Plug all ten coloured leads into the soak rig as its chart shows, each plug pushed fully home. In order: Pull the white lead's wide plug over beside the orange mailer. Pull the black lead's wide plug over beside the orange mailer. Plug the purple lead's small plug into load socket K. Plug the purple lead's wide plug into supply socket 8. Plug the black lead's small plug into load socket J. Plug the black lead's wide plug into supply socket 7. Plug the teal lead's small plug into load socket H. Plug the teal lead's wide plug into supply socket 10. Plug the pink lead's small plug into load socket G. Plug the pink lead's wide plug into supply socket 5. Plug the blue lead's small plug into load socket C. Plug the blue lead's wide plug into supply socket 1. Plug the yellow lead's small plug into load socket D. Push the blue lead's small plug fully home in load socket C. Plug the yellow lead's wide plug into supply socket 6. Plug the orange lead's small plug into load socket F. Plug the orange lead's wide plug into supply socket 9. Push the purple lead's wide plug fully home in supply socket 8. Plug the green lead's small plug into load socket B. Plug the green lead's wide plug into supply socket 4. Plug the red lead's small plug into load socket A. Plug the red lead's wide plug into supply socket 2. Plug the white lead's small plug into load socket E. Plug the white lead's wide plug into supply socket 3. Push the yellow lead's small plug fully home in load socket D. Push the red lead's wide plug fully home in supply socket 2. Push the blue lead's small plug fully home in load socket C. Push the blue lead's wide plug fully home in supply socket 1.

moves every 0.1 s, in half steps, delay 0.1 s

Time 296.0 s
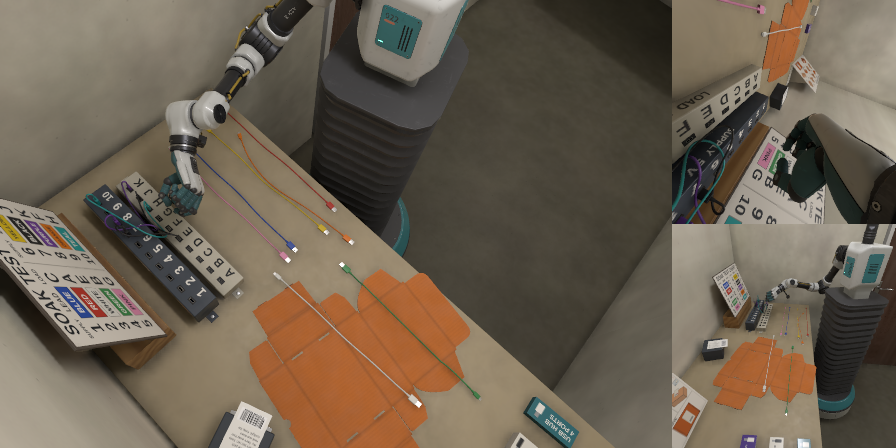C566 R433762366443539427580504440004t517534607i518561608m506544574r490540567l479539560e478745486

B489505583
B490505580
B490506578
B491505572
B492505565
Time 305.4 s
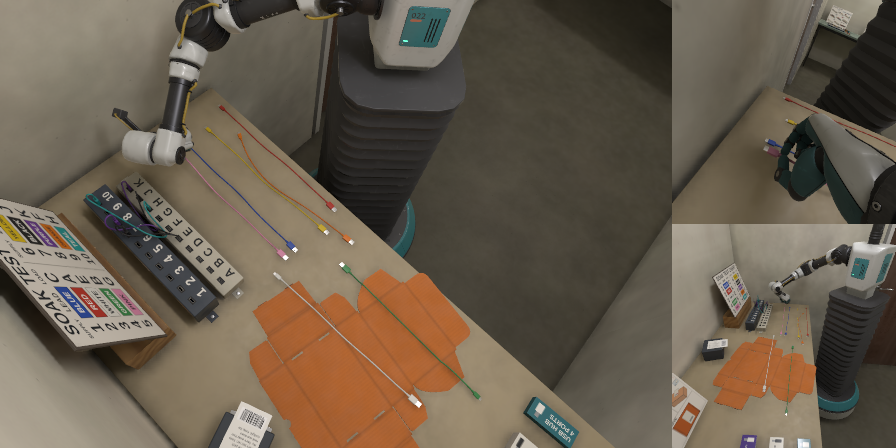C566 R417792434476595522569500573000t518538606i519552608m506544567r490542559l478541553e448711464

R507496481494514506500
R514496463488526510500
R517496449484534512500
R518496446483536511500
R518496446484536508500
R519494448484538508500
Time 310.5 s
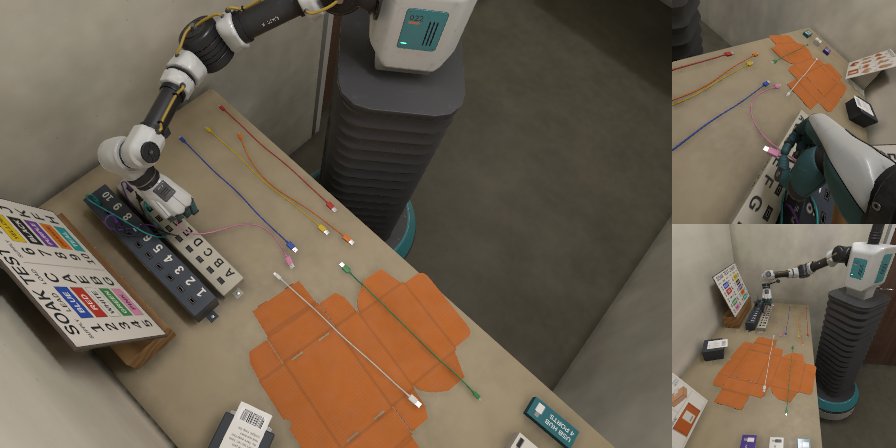C566 R434777379501599511583506444000t518538606i519552608m506544567r490542559l479541553e451715452

R529496469500492500500 B503501481
R529496469500492500500 B504501480
R530496467498490501500 B504500479
R530498464500490500500 B504500478
R532498464500490500500 B504500478
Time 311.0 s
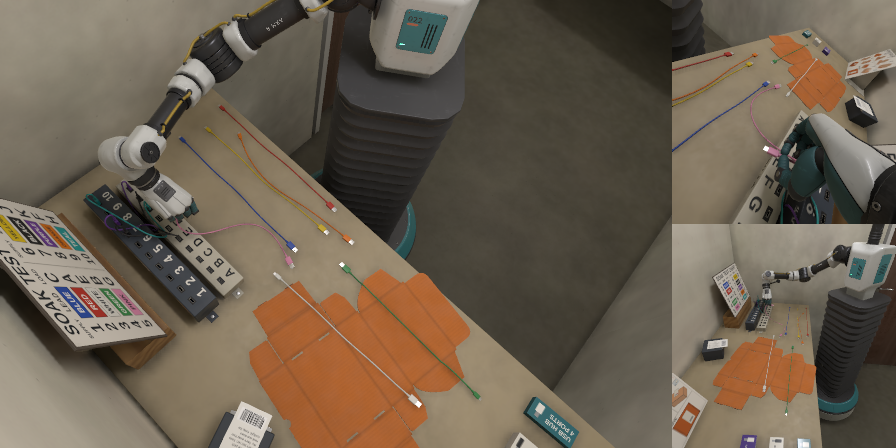C566 R434777379501599511583505444000t518538606i519552608m506544567r490542559l479541553e455721450

R531496463500490500500 B504501477
R534496463499490501500 B504501476
R534496464501490501500 B504501476
R535496462501490501500 B505500476
R536496460500488500500 B505500475
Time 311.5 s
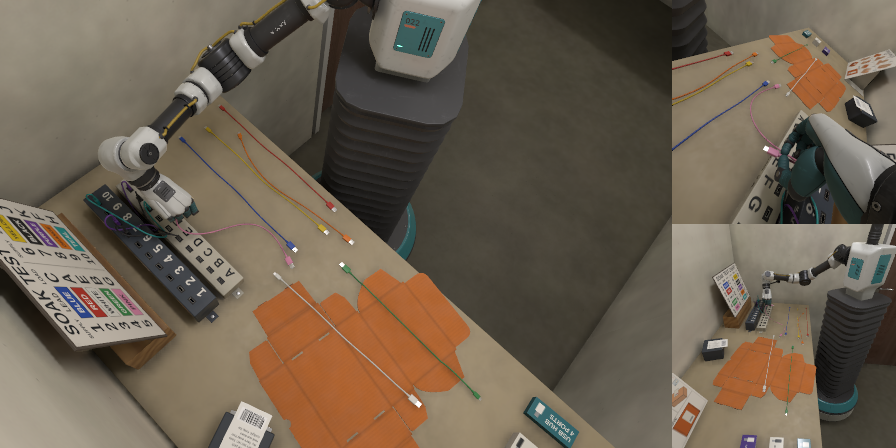C566 R434777379501599511583505444000t518538606i519552608m506544567r490542559l479541553e460725447

R535496459500488500500 B505500474
R536498457500488500500 B504501474
R537494458499488502500 B504501474
R539496459499488502500 B505501474
R538494459499488502500 B505500473
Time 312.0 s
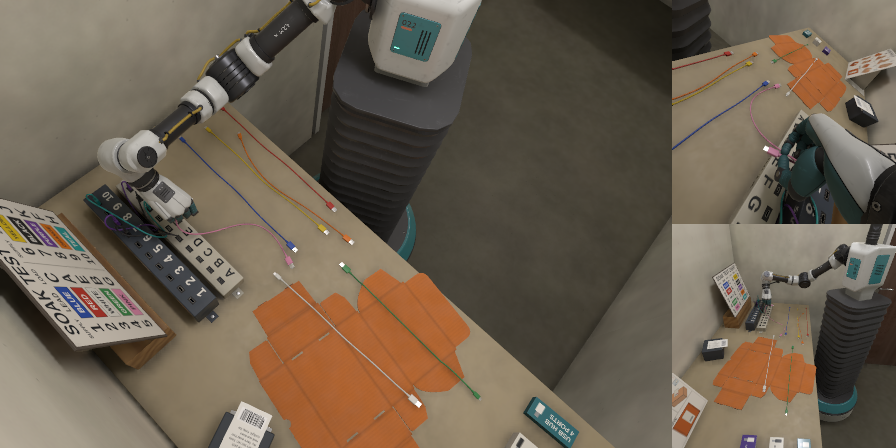C566 R434777378501599511583505444000t518538606i519552608m506544567r490542559l479541553e465727442

R537496458500488500500 B505500473
R535496459500488500500 B505500474
R536496459500488500500 B505501474
R539496457500490500500 B504501474
R539496459500490500500 B504501474
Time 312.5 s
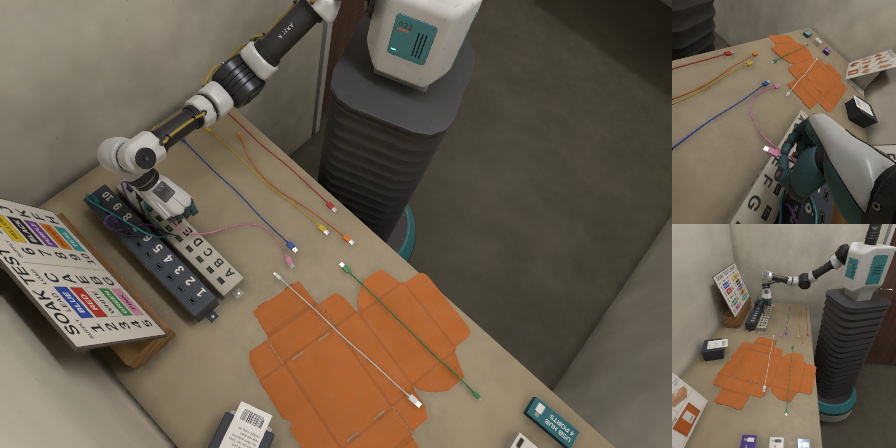C566 R434777378501599511583505445000t518538606i519552608m506544567r490542559l479541553e468728438

R537496460500488500500 B505500474
R535496461500488500500 B505500474
R535496460500488500500 B505500475
R535496462500490500500 B504501475
R534496461499490502500 B504501476
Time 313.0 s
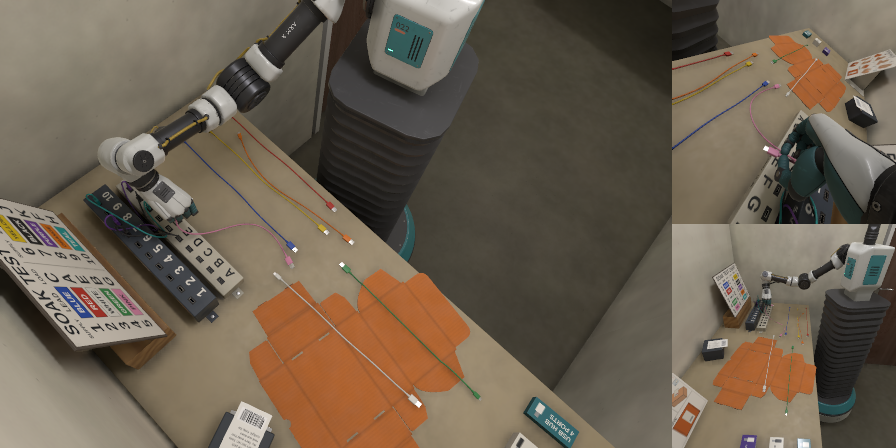C566 R434777378501599511583505445000t518538606i519552608m506544567r490542559l479541553e471726435

R535496462499490502500 B504501477
R534494463499490502500 B504500477
R532496464500490500500 B504500477
R530496467500490500500 B504500479
R529496469500490500500 B504501480
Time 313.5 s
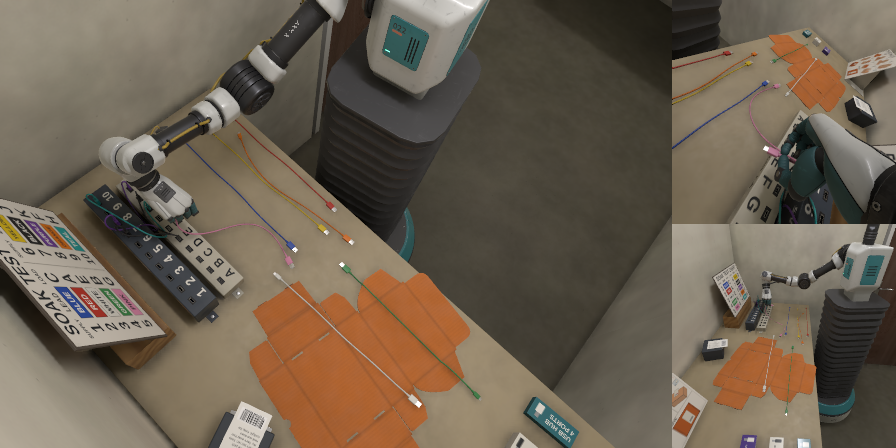C566 R434777378501599511583505444000t518538606i519552608m506544567r490542559l479541553e473725432

R530496469500492500500 B504501481
R529496470500492500500 B503501481
R528496472500492500500 B503500482
R524496475500492500500 B503500483
R521494476500494500500 B503500485
